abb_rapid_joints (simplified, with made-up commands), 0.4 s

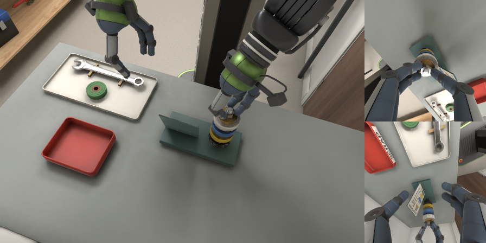R joints 17 -3 114 8 -69 -166, 511 -296 183, 12 26 -96, -91 42 0, 66, tips 0 -42 145, 12 41 147, -12 41 147. L joints -27 27 73 17 -64 154, 612 -83 164, -1 0 -100, 63 -77 -1, 16, tips 0 19 145, 12 -14 146, -12 -15 146. Torso joints 803. Base. Camera 922 -187 596, -53 1 -85, -7 100 5
T_ROB_R: MoveAbsJ [17.0,-2.7,114.0,8.1,-69.1,-165.8], v10, fine, tool0;
T_ROB_R: g_MoveTo 65.5;
T_ROB_R: Set_thumb [0.0,-42.1,145.4];
T_ROB_R: Set_index [11.5,40.5,146.7];
T_ROB_R: Set_middle [-11.5,40.5,146.7];
T_ROB_L: MoveAbsJ [-27.0,27.0,72.8,16.9,-63.8,153.8], v10, fine, tool0;
T_ROB_L: g_MoveTo 16.1;
T_ROB_L: Set_thumb [0.0,18.9,144.6];
T_ROB_L: Set_index [11.5,-14.2,146.2];
T_ROB_L: Set_middle [-11.5,-14.5,146.0];
Set_torso [803.1];
Set_base [0.0,0.0,0.0];

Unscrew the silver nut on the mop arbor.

T_ROB_R: Set_thumb [0.0,-42.4,145.4];
T_ROB_R: Set_index [11.5,40.6,146.4];
T_ROB_R: Set_middle [-11.5,40.6,146.4];
T_ROB_L: MoveAbsJ [-23.2,38.6,53.2,40.1,-91.9,90.3], v300, fine, tool0;
T_ROB_L: g_MoveTo 29.3;
T_ROB_L: Set_thumb [0.0,24.2,145.3];
T_ROB_L: Set_index [11.5,-21.8,146.1];
T_ROB_L: Set_middle [-11.5,-20.7,146.0];
